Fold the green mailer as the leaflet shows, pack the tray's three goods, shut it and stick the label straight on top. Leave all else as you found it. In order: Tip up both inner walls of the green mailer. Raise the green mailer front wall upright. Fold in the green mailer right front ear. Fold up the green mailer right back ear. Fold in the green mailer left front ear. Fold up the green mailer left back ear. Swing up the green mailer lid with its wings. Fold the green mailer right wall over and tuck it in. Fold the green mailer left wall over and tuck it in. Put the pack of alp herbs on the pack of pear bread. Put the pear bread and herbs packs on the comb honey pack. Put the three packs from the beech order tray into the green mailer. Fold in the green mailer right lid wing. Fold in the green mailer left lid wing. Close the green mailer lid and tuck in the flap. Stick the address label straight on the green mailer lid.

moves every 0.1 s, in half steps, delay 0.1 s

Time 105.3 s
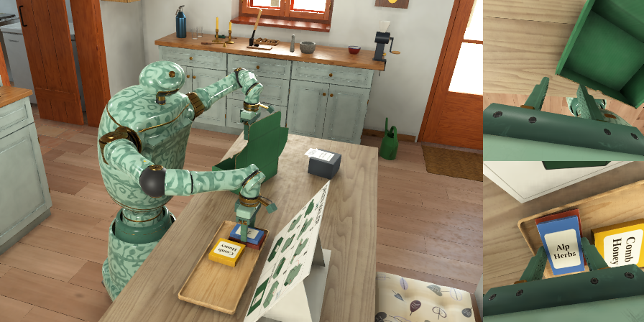C528 R515716526500600500463500407059e445655508 L517688662499600499457499410050e505643732

hold
R498498499
R498500499
R500508500
R500516500
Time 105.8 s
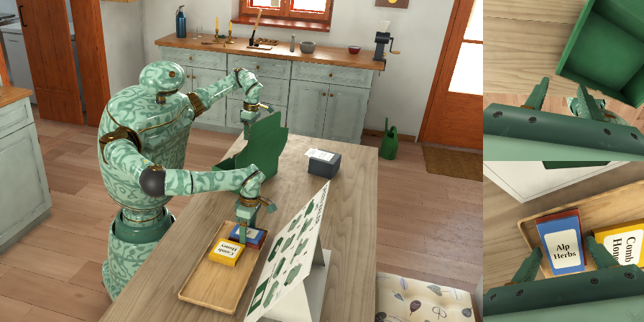C528 R515717526500600500463500407079e445655508 L517688662499600499457499410050e505643732

R499516502
R498512499
R498506499
hold
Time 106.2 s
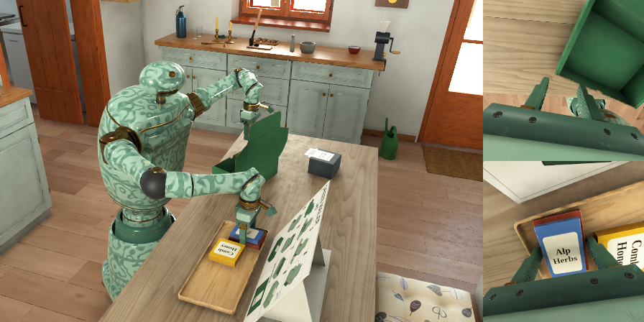C528 R515720526500600500463500407079e445657508 L517688661499600499457499410050e505643732

R499500502
hold
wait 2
R500498500500500500482
hold
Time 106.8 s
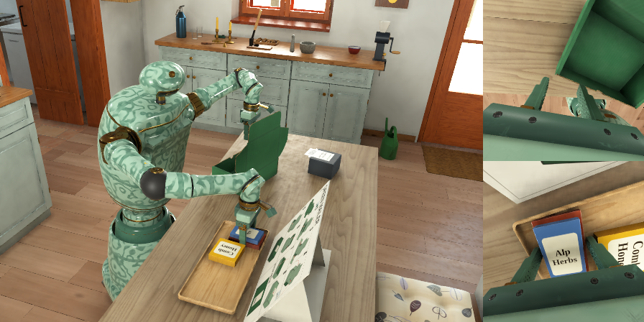C528 R515720526500600500463500407079e445657508 L517688661499600499457499410050e505643732

hold
hold
R497484501
R497458501
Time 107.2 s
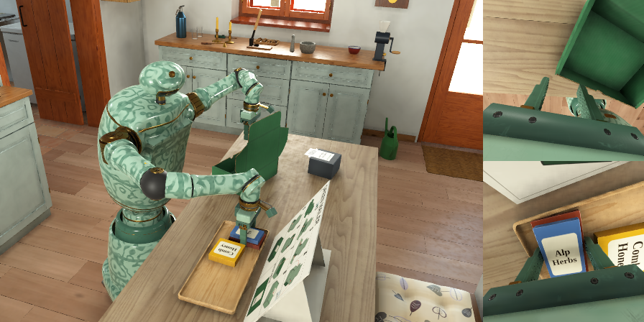C528 R515720526500600500463500407070e445657508 L517688661499600499457499410050e505643732

R485444483
R460452452
R439470429
R430488418
